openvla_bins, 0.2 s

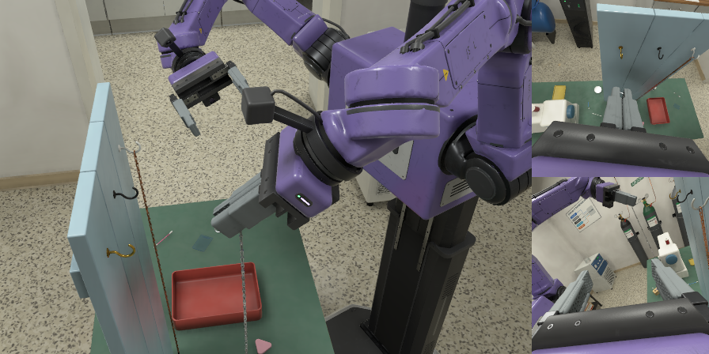R -74 -109 841, 42 63 -65, -86 51 -6, 94. L -39 44 549, -71 51 49, 7 -64 76, 5. Base. Camera 1056, -1 -77 -64

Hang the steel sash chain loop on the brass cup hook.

128 128 128 128 128 128 255 128 128 128 128 128 128 0 128 128 128
